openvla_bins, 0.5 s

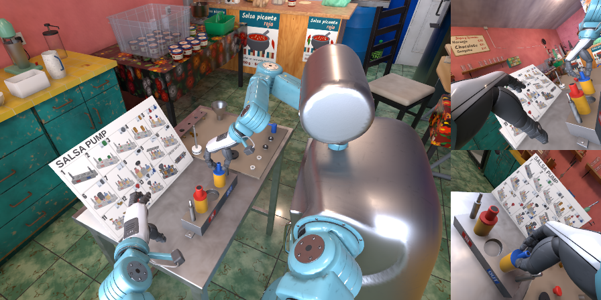R -22 54 883, 1 77 64, -98 -13 18, 19, tips 15 30 124, 21 63 125, 4 64 125. L -180 169 677, 11 19 98, 42 88 -22, 96, tips 15 12 123, 21 -106 124, 4 -106 125. Base. Camera 730, -3 -77 -63

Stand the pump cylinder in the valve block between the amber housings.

129 107 119 128 128 128 55 128 128 128 128 128 128 128 128 128 128 128 128 128 128 128 255 128 128 128 128 128 128 128 128 128 128 128 128
